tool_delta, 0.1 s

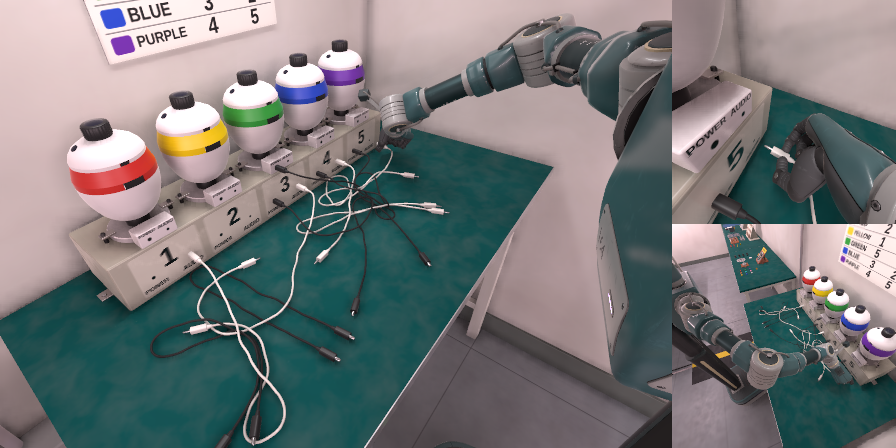R 122 507 984, -31 90 30, 61 -5 79, 1, tips 19 35 106, 19 55 108, 7 46 62, -10 43 56, -22 42 51. Base. Camera 538, -2 62 78, 100 3 0

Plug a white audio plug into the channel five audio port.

R500500500500500500499t502511495i502489493m500500500r500500500l500500500 B500500500
